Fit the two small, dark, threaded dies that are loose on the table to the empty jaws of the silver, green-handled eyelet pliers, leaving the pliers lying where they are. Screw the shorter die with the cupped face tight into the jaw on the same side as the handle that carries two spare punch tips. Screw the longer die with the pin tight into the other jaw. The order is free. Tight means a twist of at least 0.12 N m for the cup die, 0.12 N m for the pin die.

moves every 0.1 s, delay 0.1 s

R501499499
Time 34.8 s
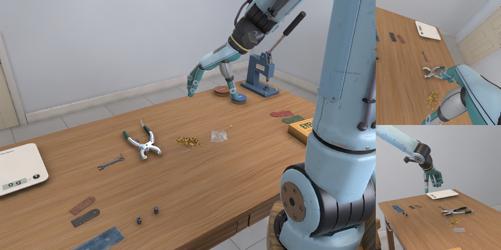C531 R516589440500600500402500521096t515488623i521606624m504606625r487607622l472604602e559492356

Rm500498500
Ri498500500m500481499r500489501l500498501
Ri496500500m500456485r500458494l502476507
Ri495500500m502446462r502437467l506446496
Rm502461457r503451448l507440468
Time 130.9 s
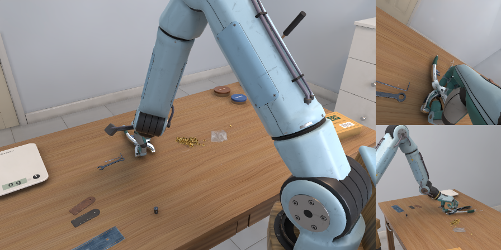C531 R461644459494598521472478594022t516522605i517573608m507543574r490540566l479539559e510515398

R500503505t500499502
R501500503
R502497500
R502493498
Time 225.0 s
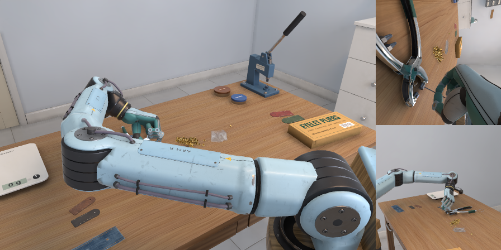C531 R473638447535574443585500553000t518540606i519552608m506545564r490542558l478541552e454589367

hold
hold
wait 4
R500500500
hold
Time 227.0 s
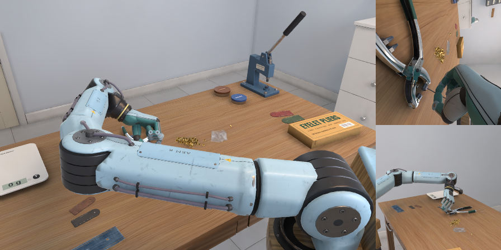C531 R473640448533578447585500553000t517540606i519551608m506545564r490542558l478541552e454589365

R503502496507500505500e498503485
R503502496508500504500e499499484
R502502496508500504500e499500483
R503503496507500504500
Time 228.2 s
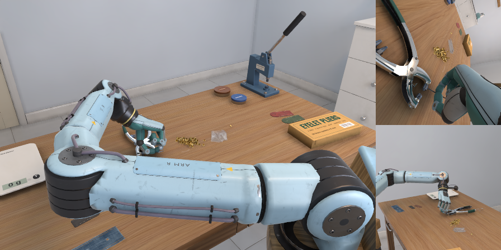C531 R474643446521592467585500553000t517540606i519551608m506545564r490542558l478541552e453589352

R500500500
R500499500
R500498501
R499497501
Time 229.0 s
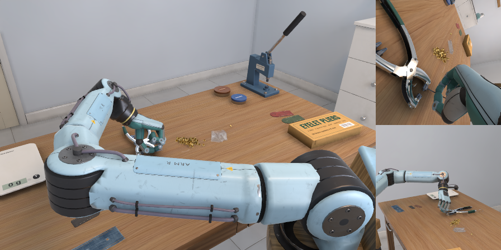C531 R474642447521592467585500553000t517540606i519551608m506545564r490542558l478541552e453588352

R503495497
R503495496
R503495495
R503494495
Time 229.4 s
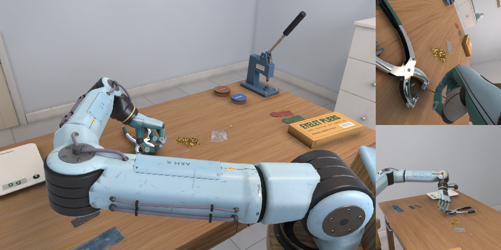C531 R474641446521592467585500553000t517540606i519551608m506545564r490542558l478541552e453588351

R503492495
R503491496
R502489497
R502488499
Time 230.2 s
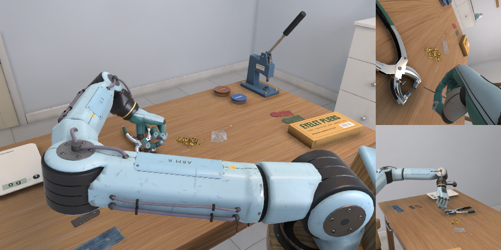C531 R475636444521592467585500553000t517540606i519551608m506545564r490542558l478541552e454585350

hold
R500499500501496500500e500503494
R500499501502492500500e500504488
R500498502503486501500
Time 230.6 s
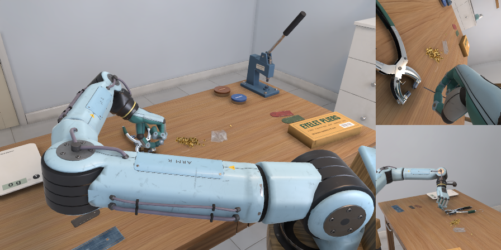C531 R475636445522592467584500555000t517540606i519551608m506545564r490542558l478541552e454585349

R500498503504482501500
R500498503504478502500
R499498503504477502500e503497473
R500499503504477502500
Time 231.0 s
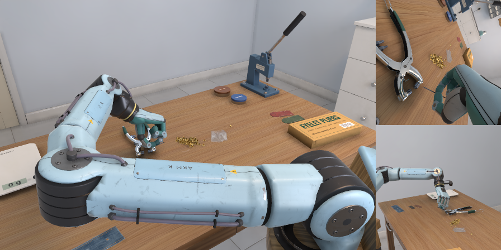C531 R475636446526593476571499570000t517540606i519551608m506545564r490542558l478541552e454584343

R500498504505477502500
R501498504505477502500
R500498504504477503500
R500498504504477503500
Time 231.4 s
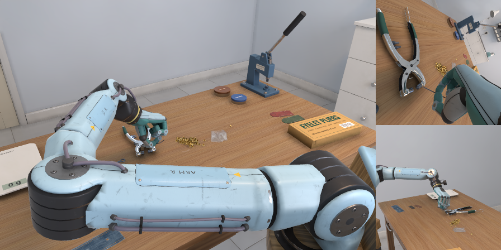C531 R475636448529595487551496586000t517540606i519551608m506545564r490542558l478541552e455582335

R501498504504477503500
R501499504504476504500
R501499504503476504500e512461491
R501498504503476504500
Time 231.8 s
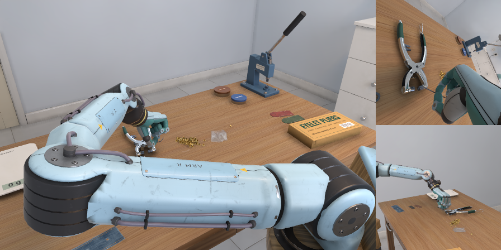C531 R475636450527596498527495596000t517540606i519551608m506545564r490542558l478541552e458574330

R501498504503477504500
R502498504502477504500
R502498504502478505500
R502498504502480504500e541416539
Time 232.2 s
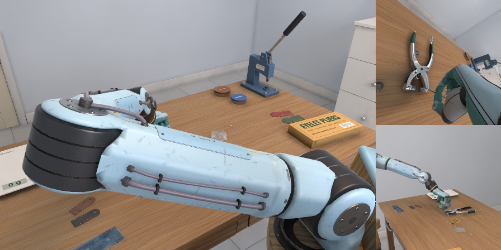C531 R475636452522597506501493600000t517540606i519551608m506545564r490542558l478541552e463557330

R503500503501482503500e549416551
R503500503501484503500
R504500502500485503500
R502496503501485503500
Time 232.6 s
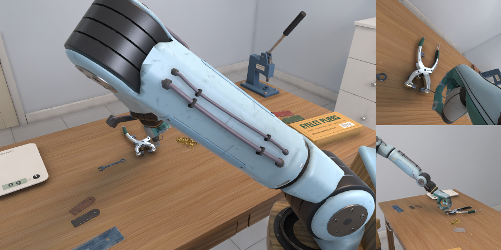C531 R475637453517598511482492598000t517540606i519551608m506545564r490542558l478541552e478530345

R499493503501484504500
R497492503501484504500
R498494502501486504500
R499496501501490503500
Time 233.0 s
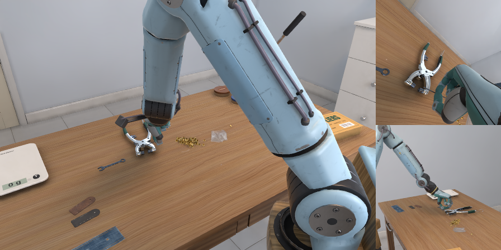C531 R475636454512598514466491593000t517540606i519551608m506545564r490542558l478541552e501510369

R500498500
hold
hold
hold
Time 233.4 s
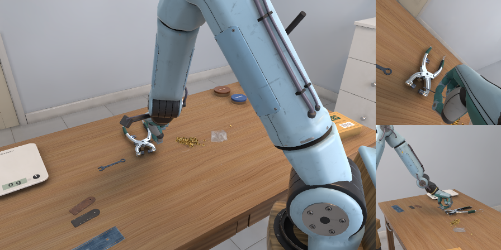C531 R475635455509598516460489591000t517540606i519551608m506545564r490542558l478541552e508508376

R495498498498499502500
R489498497497498503500
R481497495495497505500
R475496493494497507500
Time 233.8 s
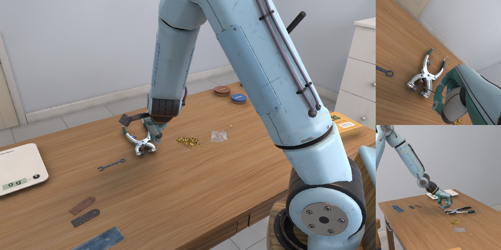C531 R473635454507599514459490591000t517540606i519551608m506545564r490542558l478541552e509507377

R471495493493496508500
R469496492493496509500
R469499492492496508500
R469502492492497508500
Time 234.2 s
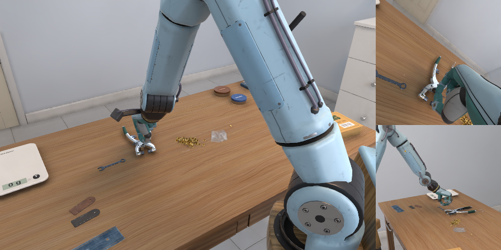C531 R463635452498600507456493589000t517540606i519551608m506545564r490542558l478541552e511507380

R470506492493497508500
R471509493493497508500
R472512493493497508500
R472513493493497507500
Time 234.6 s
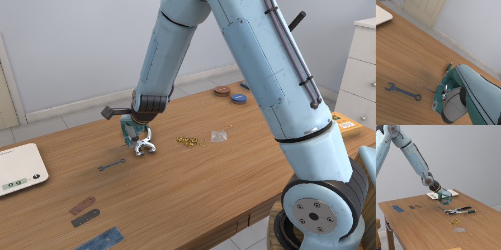C531 R453637449490599498453497588000t517540606i519551608m506545564r490542558l478541552e512509387

R473515493493497507500
R475516493494497507500
R482517495
R490517497
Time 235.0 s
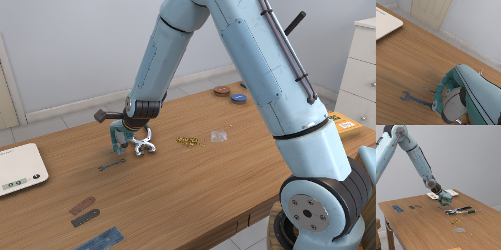C531 R444642447483598490450500587000t517540606i519551608m506545564r490542558l478541552e513513396

R496512498
hold
hold
hold
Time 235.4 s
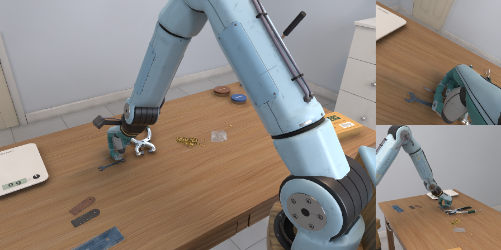C531 R442646446481598489450500587000t517540606i519551608m506545564r490542558l478541552e512516401

hold
R501501500
R501503500
R501504500
R501503499t501502499i501497497
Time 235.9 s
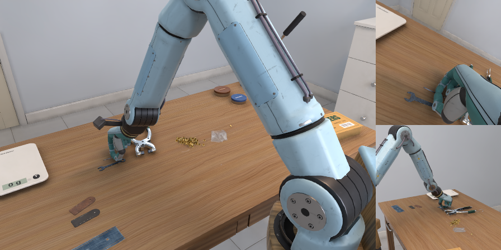C531 R442647446481598489450500587000t517540606i519551608m506545564r490542558l478541552e512517402

Rt500501500i500499499
R501500499t500499500i500501500
hold
Rt500498500i500501500
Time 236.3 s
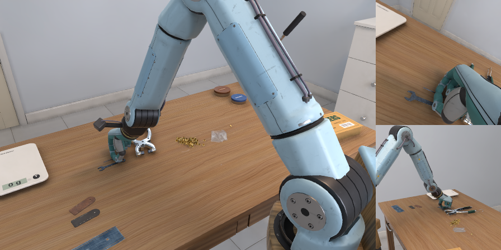C531 R442648446481598489450500587000t517540606i519552608m506545564r490542558l478541552e511518403

Rt500497500i499504500m500500502r500499502l500499501
Rt500494500i499507500m500501504r500498503l500499504
Ri499507500m500501504r500499503l500499503
Rt500497500m500499506
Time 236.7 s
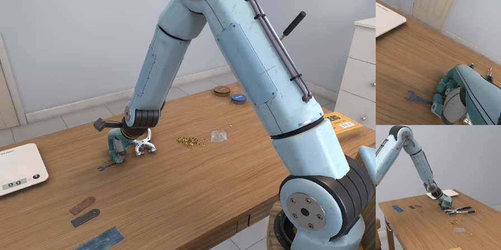C531 R442648446481598489450500587001t517535606i518557608m507545567r490541560l478540555e511518403

Rr500500502l501500502
Rm500499504
Rr500500502
Rm500500502r500500502l500500502
Rr500500502
Rr500500502
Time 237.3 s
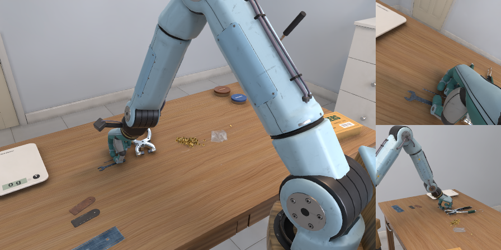C531 R442648446481598489450500587004t517533606i518561608m507544574r490541564l478540558e511518403

Rl501500501
Rr500499501
R501497500r500499501
R501495500l500499501
R501490500
R500485499
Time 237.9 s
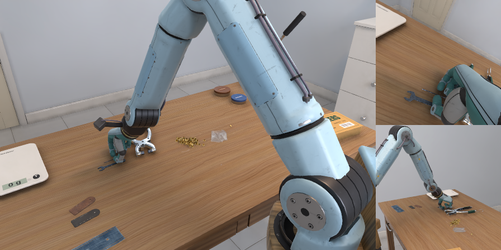C531 R442648446481598489450500587004t517533606i518561608m507544574r490540566l479539560e511517403

R502474496t500497500i499504500
R505462491t500493500i499507500
R509450486t500497500i500503500
R511444482t500496500i500503500
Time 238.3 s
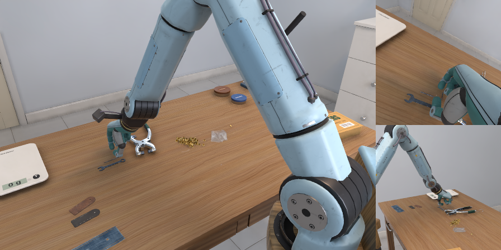C531 R443639445481598489450500586011t517529606i517566608m507544574r490540566l478539560e514513398

R511442481
R511442481499500500500t499494501i499505500
R509451484t499492500i499508499
R507468490t498491500i499510499
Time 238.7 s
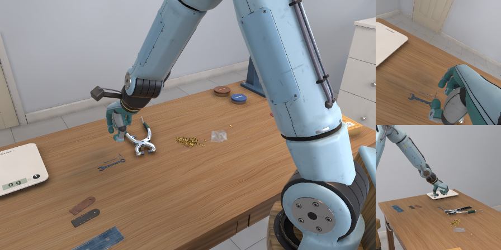C531 R446621440481598489450500587017t517524607i517569608m507544574r490540566l478539560e521503382

R504485495
Rt500497500
hold
hold
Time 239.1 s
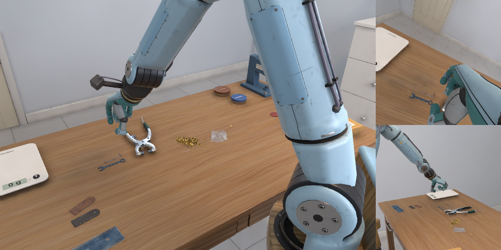C531 R447616438481598489450500587029t516517607i516578607m507544574r490540566l478539560e524500374

Rt500499500
hold
hold
hold
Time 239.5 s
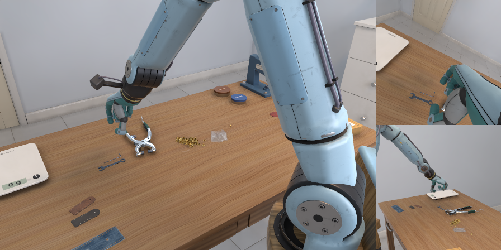C531 R447616438481598489450500587029t516516607i516578607m507544574r490540566l478539560e524500374

hold
hold
hold
hold
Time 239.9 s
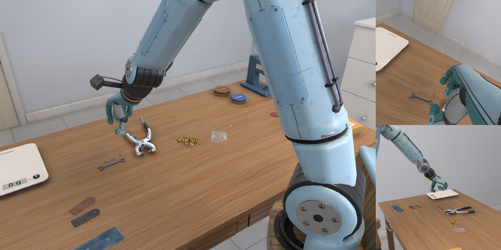C531 R447616438481598489450500587030t516516607i516578607m507544574r490540566l478539560e524500374

done
